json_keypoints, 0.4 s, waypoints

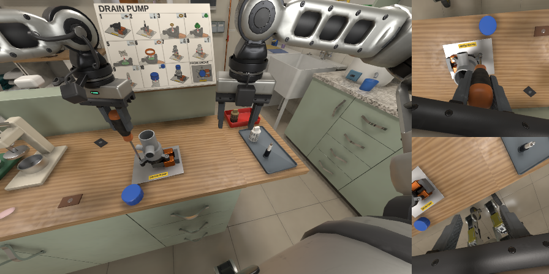R 353 -196 252, 0 0 -100, -41 -91 0, 66. L 473 88 233, -2 1 -100, 42 91 0, 29. Base. Head -20 44. Camera 117 -28 473, 68 -25 -69, -34 -94 0
{"right": {"points": [353.0, -196.4, 372.4, 371.0, -157.2, 252.5, 335.5, -235.5, 252.4]}, "left": {"points": [475.0, 86.9, 353.4, 483.0, 110.4, 233.5, 462.3, 66.0, 233.4]}, "base": [0.0, 0.0, 0.000], "head": [-0.350, 0.767]}

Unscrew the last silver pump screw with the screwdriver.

{"right": {"points": [352.8, -196.5, 372.3, 370.7, -157.2, 252.3, 335.3, -235.6, 252.2]}, "left": {"points": [473.1, 87.1, 353.7, 482.8, 91.4, 233.8, 463.1, 87.9, 233.7]}, "base": [-0.2, 0.0, 0.000], "head": [-0.348, 0.766]}
